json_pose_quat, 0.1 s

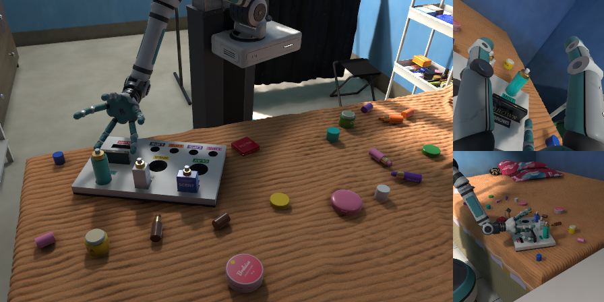R 303 -706 783, 71 -70 -2, -67 -68 -30, 158, tips 0 -95 144, 92 -29 144, 57 79 144, -55 75 145, -88 -29 145. Base. Camera 1252 -1028 1398, -64 49 -59, 61 79 1
{"arm": {"position": [0.303, -0.706, 0.783], "rotation": [0.163, 0.610, -0.368, 0.683], "gripper": 0.158, "thumb": [0.000, -0.095, 0.144], "index": [0.092, -0.029, 0.144], "middle": [0.057, 0.079, 0.144], "ring": [-0.055, 0.075, 0.145], "little": [-0.088, -0.029, 0.145]}, "base": [0.000, 0.000, 0.000]}

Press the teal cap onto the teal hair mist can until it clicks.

{"arm": {"position": [0.294, -0.693, 0.803], "rotation": [0.164, 0.618, -0.369, 0.675], "thumb": [0.000, -0.090, 0.147], "index": [0.085, -0.028, 0.147], "middle": [0.053, 0.073, 0.147], "ring": [-0.053, 0.073, 0.147], "little": [-0.085, -0.028, 0.147]}}
